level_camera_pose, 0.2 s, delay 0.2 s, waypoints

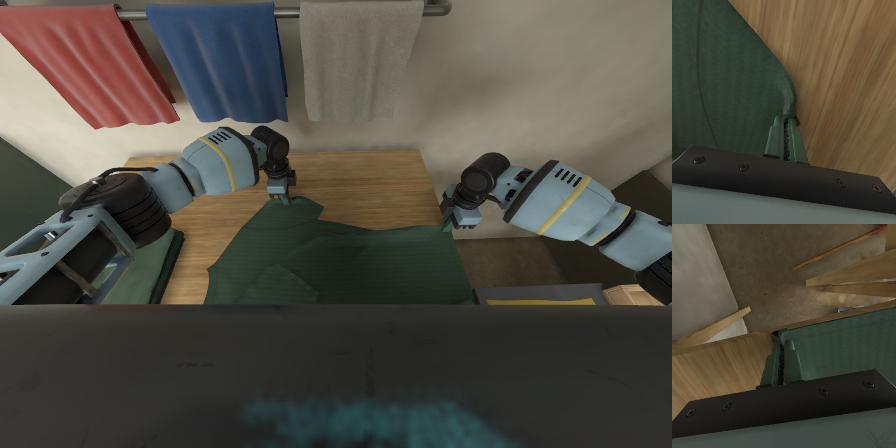R 317 550 345, 1 100 0, 3 0 -100, 4. L -159 557 451, 0 100 1, 0 -1 100, 4. Base. Head 0 57. Camera 1352, 0 84 54, 100 0 0
R579637336501600500503500400004 L460639363500600501500499600004 B500500500 E500500

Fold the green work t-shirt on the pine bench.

R579637336501600500503500400003 L458638363500600500500500600000 B499500500 E500499
